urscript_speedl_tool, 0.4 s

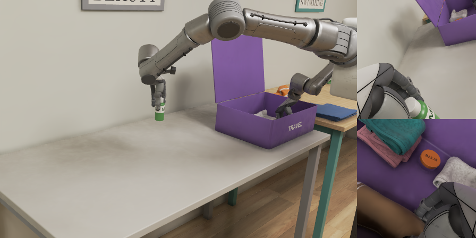R 583 628 1909, 24 91 -33, -64 41 65, 12, tips 17 38 134, 25 66 135, 7 67 134, -11 70 131. L -46 445 1521, 6 100 0, -12 0 -99, 28, tips 15 -29 134, 25 -73 135, 6 -72 135, -11 -68 131. Base. Camera 667, 2 31 95, 100 -7 0

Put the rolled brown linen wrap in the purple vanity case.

speedl(in_tool([0.000, 0.007, -0.003, 0.00, 0.00, 0.00]), a=5) # right
rq_move(189) # right
set_thumb([-0.009, -0.054, 0.008]) # right
set_index([0.001, 0.037, 0.005]) # right
set_middle([0.000, 0.022, 0.002]) # right
set_ring([0.000, 0.010, 0.002]) # right
speedl(in_tool([0.000, 0.000, 0.000, 0.00, 0.00, 0.00]), a=5) # left
rq_move(223) # left
set_thumb([0.000, 0.000, 0.000]) # left
set_index([0.000, 0.000, 0.000]) # left
set_middle([0.000, 0.000, 0.000]) # left
set_ring([0.000, 0.000, 0.000]) # left
set_base([0.000, 0.000, 0.000])
